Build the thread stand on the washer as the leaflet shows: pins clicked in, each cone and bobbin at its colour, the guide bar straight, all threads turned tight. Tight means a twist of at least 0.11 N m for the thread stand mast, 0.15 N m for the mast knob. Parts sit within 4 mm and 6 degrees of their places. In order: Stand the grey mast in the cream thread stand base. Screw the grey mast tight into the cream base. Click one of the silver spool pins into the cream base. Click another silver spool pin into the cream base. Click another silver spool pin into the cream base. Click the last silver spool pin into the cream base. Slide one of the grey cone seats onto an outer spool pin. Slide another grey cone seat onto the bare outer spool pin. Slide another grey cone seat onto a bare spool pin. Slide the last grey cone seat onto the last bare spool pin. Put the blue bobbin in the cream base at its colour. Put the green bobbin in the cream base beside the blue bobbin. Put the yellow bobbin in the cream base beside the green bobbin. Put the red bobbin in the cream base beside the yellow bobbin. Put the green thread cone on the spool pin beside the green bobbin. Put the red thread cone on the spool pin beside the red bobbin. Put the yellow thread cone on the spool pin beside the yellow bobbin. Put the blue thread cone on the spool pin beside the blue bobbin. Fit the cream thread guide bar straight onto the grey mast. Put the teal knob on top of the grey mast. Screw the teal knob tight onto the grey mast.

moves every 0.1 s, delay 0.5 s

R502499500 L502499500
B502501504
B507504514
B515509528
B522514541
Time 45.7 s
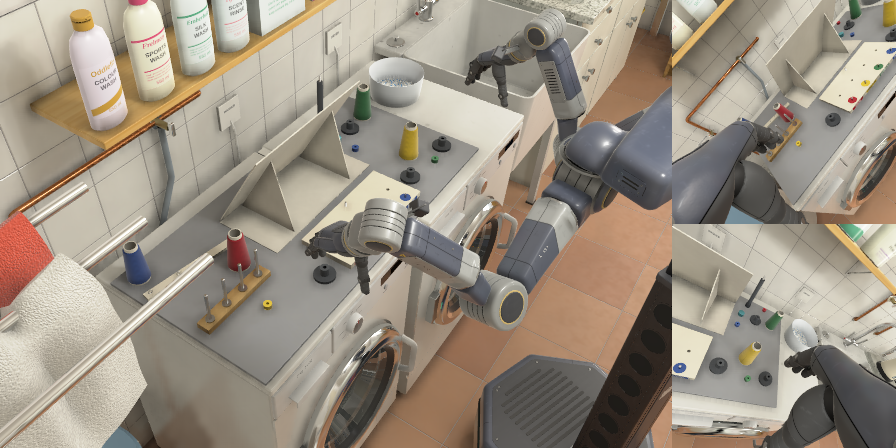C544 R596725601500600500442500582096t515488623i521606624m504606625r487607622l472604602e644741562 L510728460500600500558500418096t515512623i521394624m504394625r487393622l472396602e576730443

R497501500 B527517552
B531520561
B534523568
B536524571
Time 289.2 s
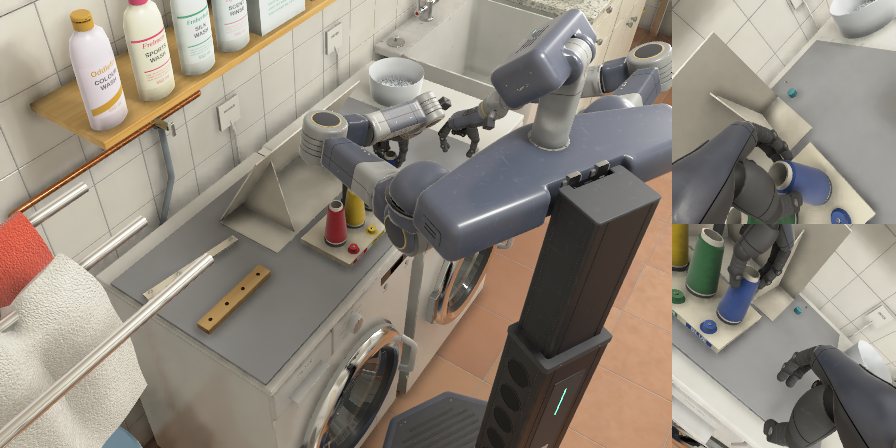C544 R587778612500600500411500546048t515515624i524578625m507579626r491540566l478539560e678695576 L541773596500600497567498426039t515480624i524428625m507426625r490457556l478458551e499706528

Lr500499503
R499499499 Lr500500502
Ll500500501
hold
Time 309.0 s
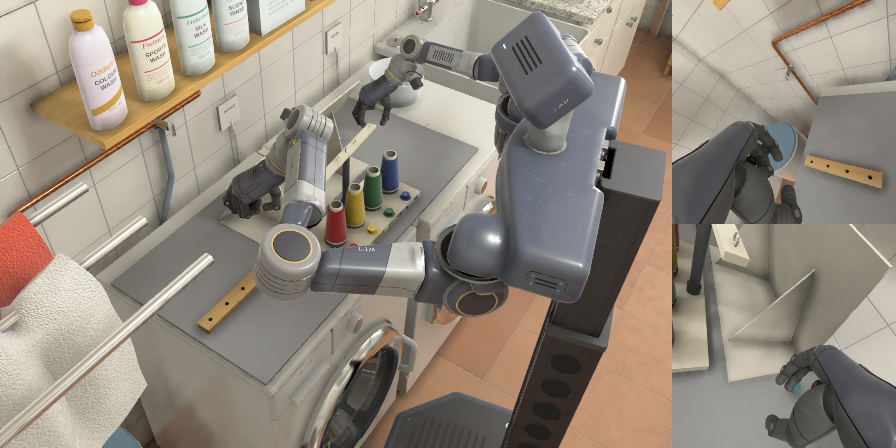C544 R532778642500600500402500478037t515520624i524573625m507572625r491540566l478539560e615714602 L465731500500600500599500516018t517476607i517430608m506457574r490460566l479461560e487687425

R475518521496525506500
R472519518497526507500e481514499
R471518514498525508500e483510499
R474514509499520506500e483508499
R479509504500514503500
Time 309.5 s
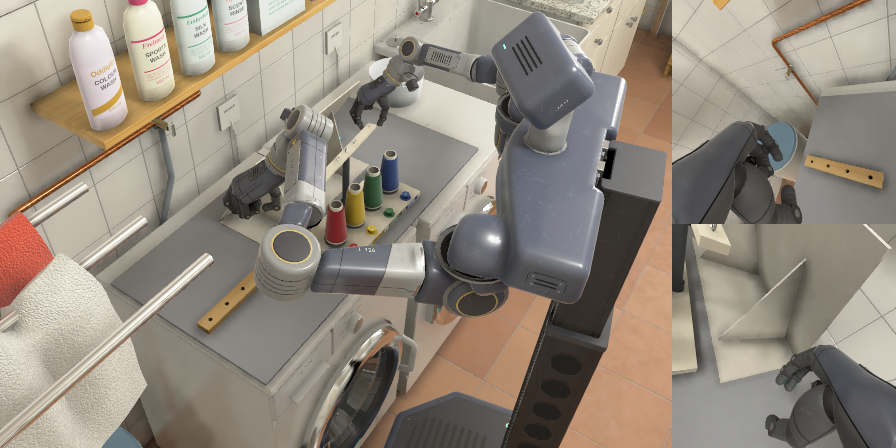C544 R529780645498600499401498488037t515520624i524573625m507572625r491540566l478539560e613716602 L465731499500600500599500516018t517476607i517430608m506457574r490460566l479461560e487687425

R485505501501509502500
R492503500501505501500
R497501499
hold
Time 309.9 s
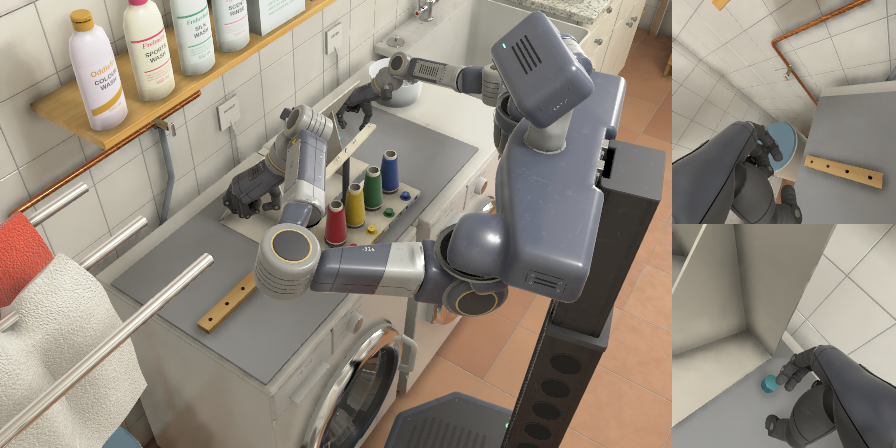C544 R516789654487599496404489526037t515520624i524573625m507572625r491540566l478539560e605722602 L465731500500600500599500516018t517476607i517430608m506457574r490460566l479461560e487687425

hold
R496498496
R492499494500499499500
R493505495501499495500
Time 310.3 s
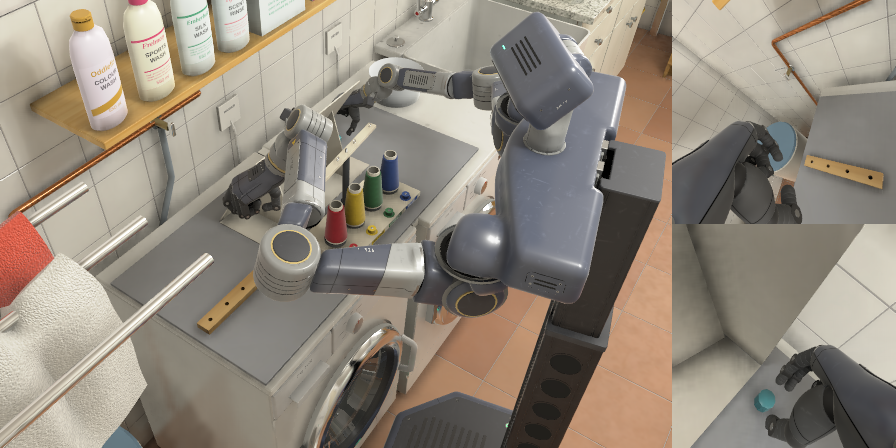C544 R509792655484599497410486541037t515520624i524573625m507572625r491540566l478539560e600723602 L465731499500600500599500516018t517476607i517430608m506457574r490460566l479461560e488687425

R497511498502499492500
R499512498502499491500
R500510498502500492500
R500504499502500495500
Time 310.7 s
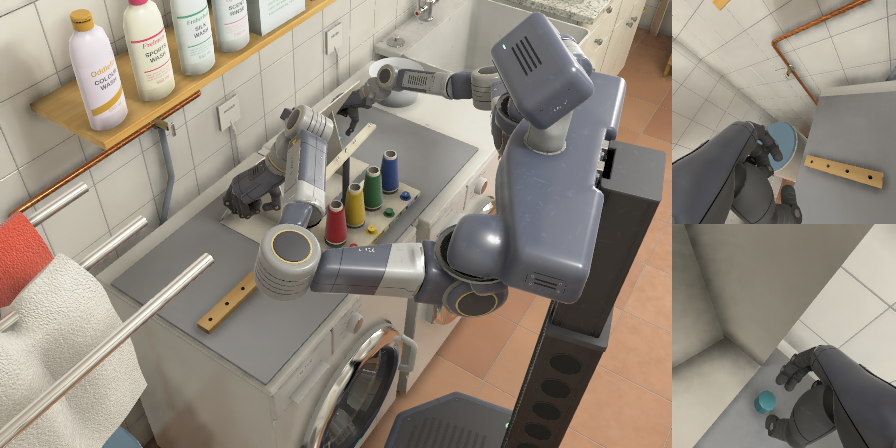C544 R508792655484599498410486541037t515520624i524573625m507572625r491540566l478539560e599723602 L465731499500600500599500516018t517476607i517430608m506457574r490460566l479461560e488687425

R500500499
hold
R501499498
Rt500504500i500496500m500496500
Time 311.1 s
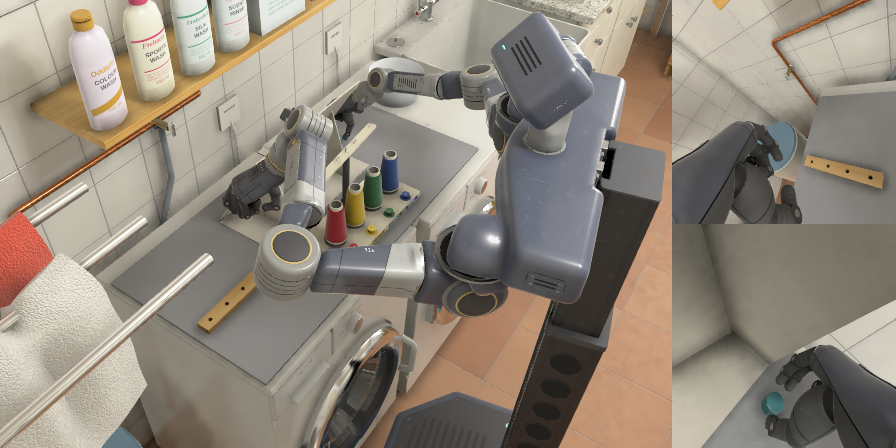C544 R506797654494600499408495539037t515520624i524573625m507572625r491540566l478539560e593722601 L465731499500600500599500516018t517476607i517430608m506457574r490460566l479461560e488687425

R501500498t500512500i500488500m500489500
R501501497t500507500i500494500m500495500
Rt500505499m500498499l500500499
Rt501509497i499497498m499497498r500500498l501501498
Rt501512497i499494498m499494498r500500497l501501497
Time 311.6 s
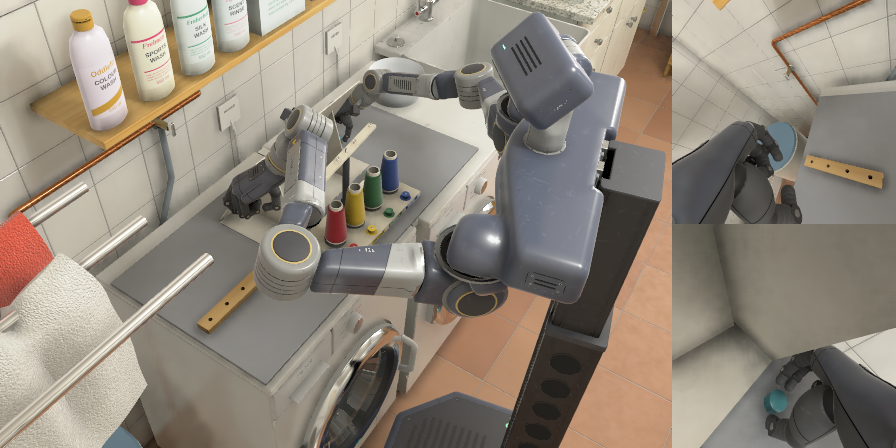C544 R506798654498600501408498539037t515520624i524573625m507572625r491540566l478539560e590722601 L465731499500600500599500516018t517476607i517430608m506457574r490460566l479461560e488687425

hold
Rr500500497l500500498
Rr500500497l500500498
Rl500500498
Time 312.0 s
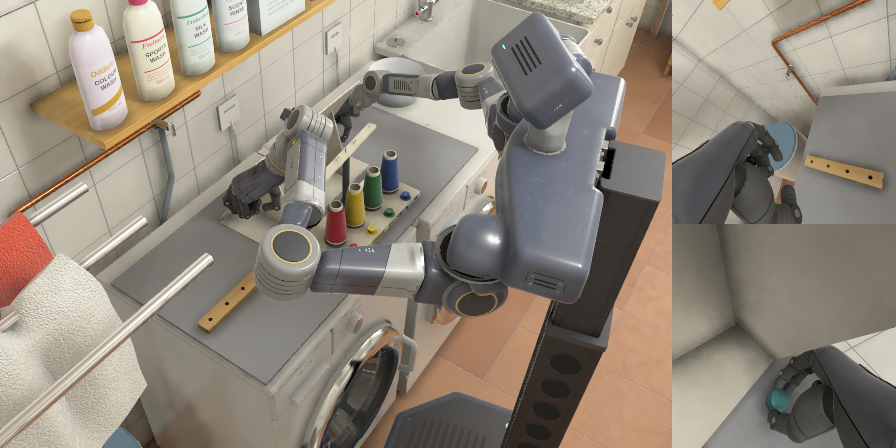C544 R506799654498600501408498539024t515527624i524566626m507566625r491540566l478539559e590722601 L465731499500600500599500516018t517476607i517430608m506457574r490460566l479461560e488687425

Rr500500497l500501498
R503497499
R505495499r499501497l500501498
R509493500
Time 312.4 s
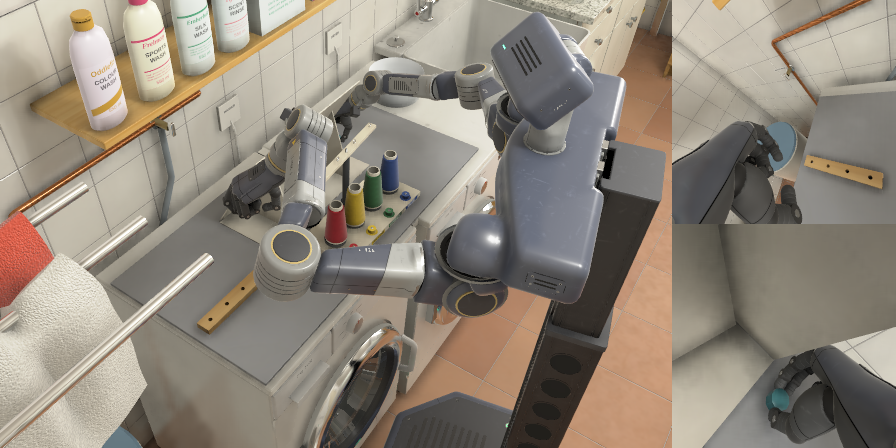C544 R506799654498600501408498539021t515529624i524565625m506565625r491540562l479540556e591722601 L465731499500600500599500516018t517476607i517430608m506457574r490460566l479461560e488687425

R513490499
R517486495500496500500r500501499l500501498e518490503
R521481489500491500500e525489503
R527475483500486500500e534489501
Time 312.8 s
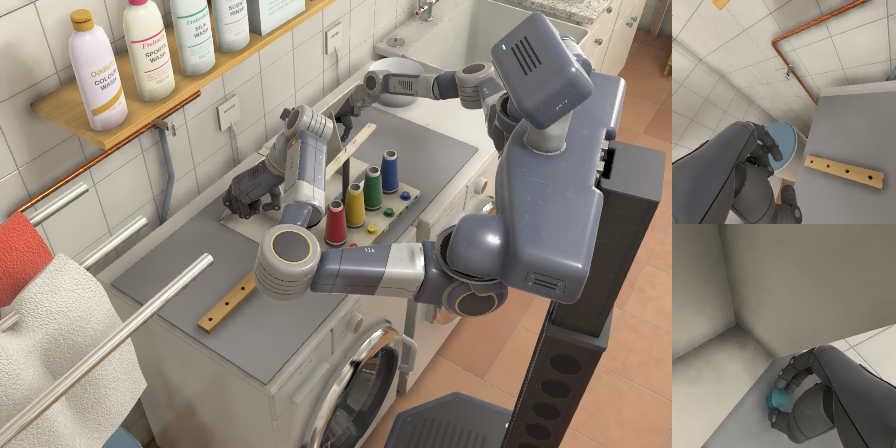C544 R507798654498600501408498539021t515529624i524565625m506565625r491540559l479541553e591722601 L465731499500600500599500516018t517476607i517430608m506457574r490460566l479461560e488687425

R532469479500482500500t500511497r500502499e538489499
R532466476500480500500e536490497
R531466475499479500500e531488496
R528466474499478500500
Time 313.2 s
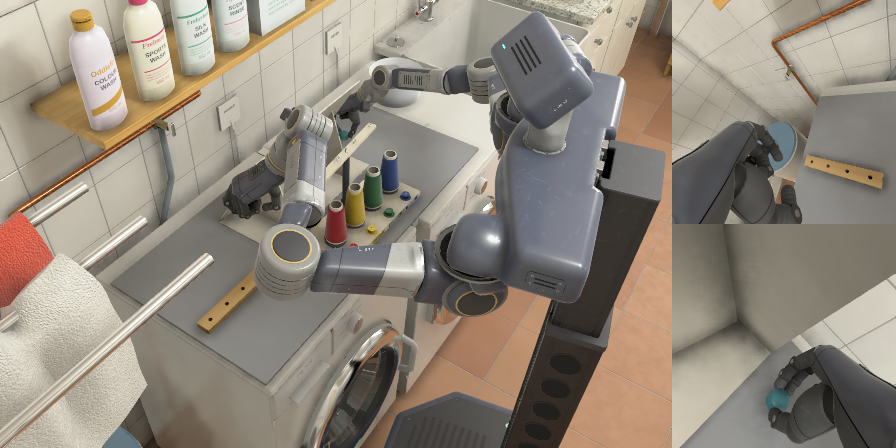C544 R513794653498600501406498535021t515529624i524565625m506565625r490541557l478542551e598719603 L465731499500600500599500516018t517476607i517430608m506457574r490460566l479461560e487687425

R525465473499477500500
R522465471499476499500
R519466469500475499500e509486498
R514466467500473500500e505485499
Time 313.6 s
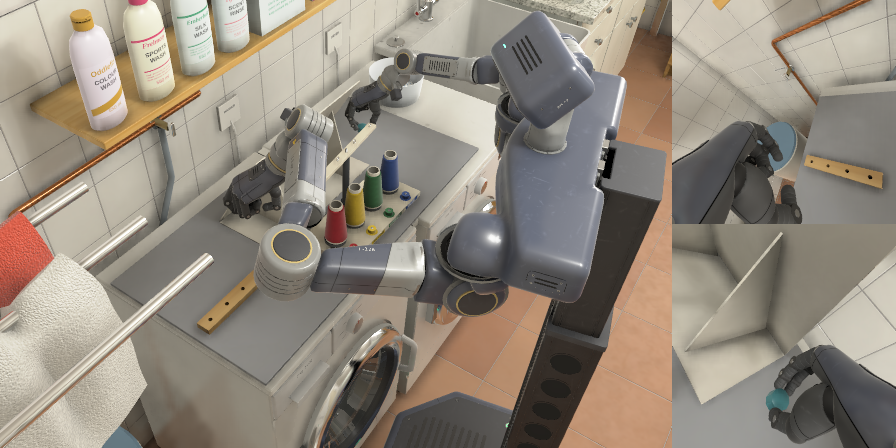C544 R526781644498600501400498509021t515529624i524565625m506565625r490543556l478542550e615713602 L465731499500600500599500516018t517476607i517430608m506457574r490460566l479461560e487687425

R510467466499472500500e498487501
R504469464499471499500e491489503
R498471463500470499500e485490505
R493476463500469499500e479490506
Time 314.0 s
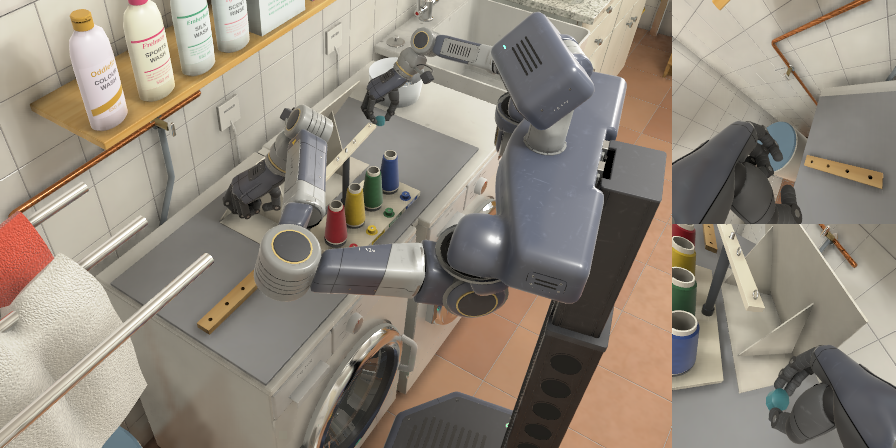C544 R537766633498600500404499474021t515529624i524565625m506565625r490543556l478542550e625708600 L465731499500600500599500516018t517476607i517430608m506457574r490460566l479461560e488687425

R488479463499469499500e470491508
R482482463499470499500e464494508
R478486463500470500500e459493507
R474491464500470500500e453495505
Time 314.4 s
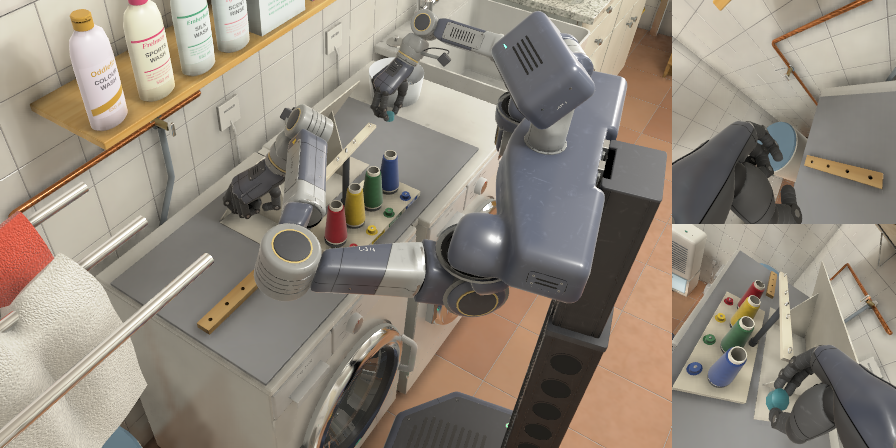C544 R541752618499600500423499436021t515529624i524565625m506565625r490543556l478542550e627702600 L465731499500600500599500516018t517476607i517430608m506457574r490460566l479461560e487687425

R471494465500471500500e450498502
R469498466500473500500e445501499
R469501469500475500500e446502495
R475503475500480500500e456500492
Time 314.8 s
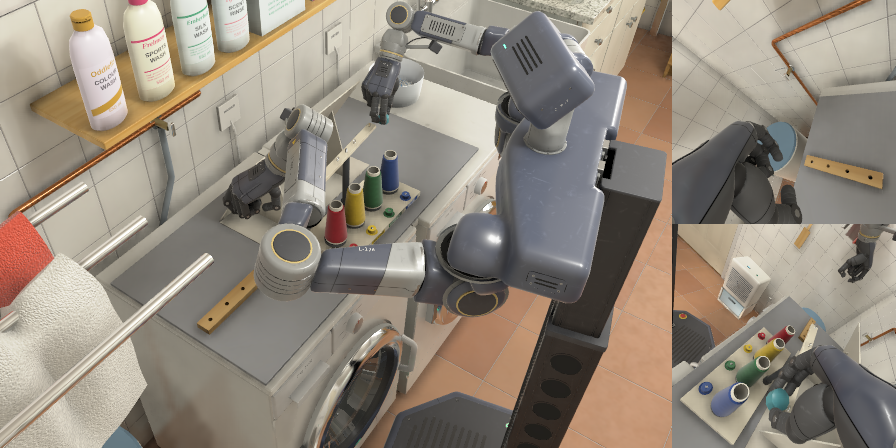C544 R534744602500600500461500408021t515529624i524565625m506565625r490543556l478542550e615698603 L465731499500600500599500516018t517476607i517430608m506457574r490460566l479461560e487687425

R482504482500486500500
R488502488500491500500
R493500493501494500500
R496501496500497501500
